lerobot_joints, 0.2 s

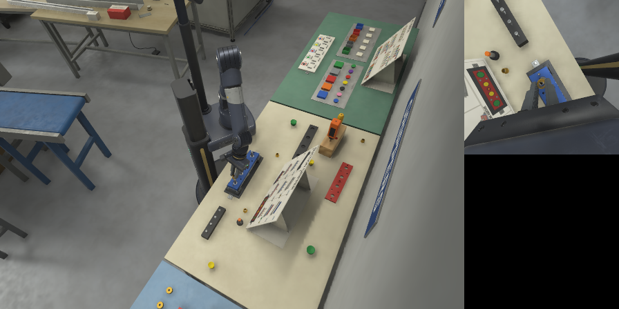R joints 103 28 113 -31 31 80, -83 -350 124, -30 -12 -95, -38 92 0, 16. Torso joints 577. Base. Camera -300 -1101 1356, 17 57 -81, 92 -39 -9
{"j1.pos": 103.1, "j2.pos": 28.1, "j3.pos": 113.3, "j4.pos": -31.1, "j5.pos": 31.1, "j6.pos": 80.0, "grip.pos": 14, "t1.pos": 576.5, "forward.pos": 0.0, "left.pos": 0.0, "turn_left.pos": 0.0}

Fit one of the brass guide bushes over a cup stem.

{"j1.pos": 103.0, "j2.pos": 28.7, "j3.pos": 113.0, "j4.pos": -31.3, "j5.pos": 31.0, "j6.pos": 80.4, "grip.pos": 0, "t1.pos": 576.5, "forward.pos": 0.0, "left.pos": 0.1, "turn_left.pos": 0.0}
